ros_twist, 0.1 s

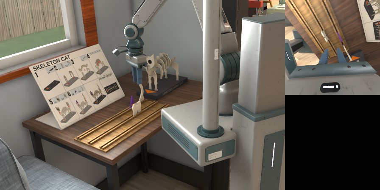R 413 217 916, -1 0 -100, 99 13 -1, 28. Base. Camera -898 685 1430, 86 -32 -39, -37 -93 -7

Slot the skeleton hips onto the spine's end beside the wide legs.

twist: {linear: {x: -0.084, y: 0.063, z: -0.105}, angular: {x: -0.03, y: -0.01, z: 0.70}}
gripper: {position: 0.028}
cmd_vel: {linear: {x: 0.000, y: 0.000}, angular: {z: 0.00}}
